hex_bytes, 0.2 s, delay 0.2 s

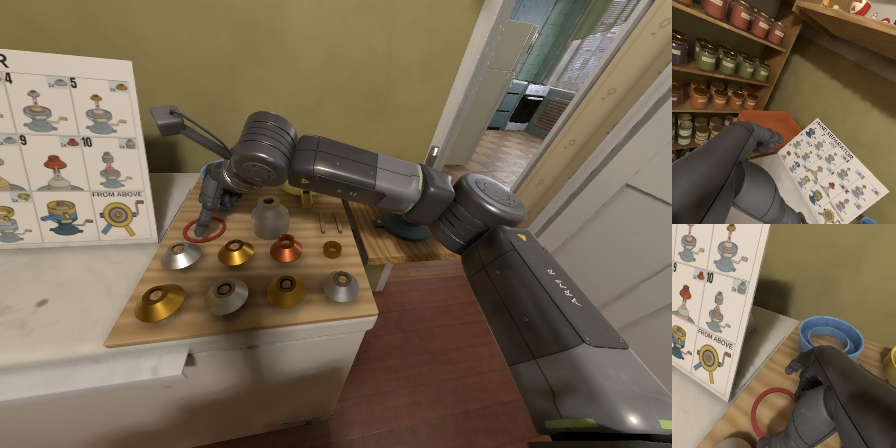R -224 277 335, -50 84 -19, -36 -1 93, 57, tips 15 -2 124, 15 96 125, 6 44 74, -10 40 66, -22 39 60. L -364 -93 -97, 6 46 88, 100 1 -8, 96, tips 15 12 123, 21 -106 124, 4 -106 125, -13 -107 122, -28 -104 102. Base. Head -20 24. Camera 329, 7 64 77, 99 -10 0

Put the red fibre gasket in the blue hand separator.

7C47F886B8008008007BE8008008008008137FC80080080080080080080580080E800800800800800800000800800800800800800800800800800800800800800800800800800800800
